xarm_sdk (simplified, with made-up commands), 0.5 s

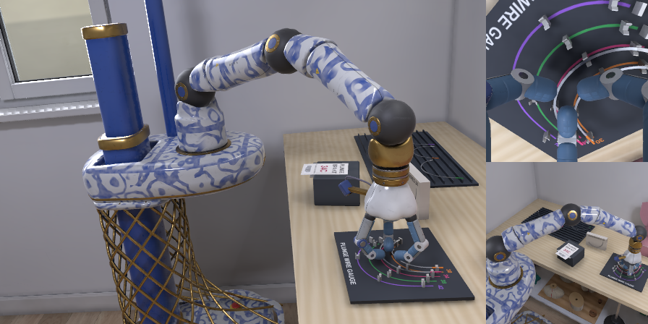R 473 -470 28, 0 0 -100, 94 33 -1, 20, tips 0 -18 132, 16 9 133, -16 9 133. Base. Camera 308 -1174 480, -11 94 -33, 99 8 -10
arm.set_servo_cartesian([472.5, -469.5, 28.0, -179.6, 0.2, 109.5])
arm.set_gripper_position(121)
arm.move_thumb(0.0, -17.9, 132.2)
arm.move_index(15.8, 9.1, 133.1)
arm.move_middle(-15.6, 9.3, 132.5)
base.move(0.0, 0.0, 0.0)

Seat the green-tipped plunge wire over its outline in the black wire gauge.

arm.set_servo_cartesian([490.2, -430.8, 93.6, -187.3, 14.5, 107.4])
arm.set_gripper_position(122)
arm.move_index(15.9, 9.3, 133.1)
arm.move_middle(-15.8, 9.3, 132.5)
base.move(-0.1, 0.0, 0.0)
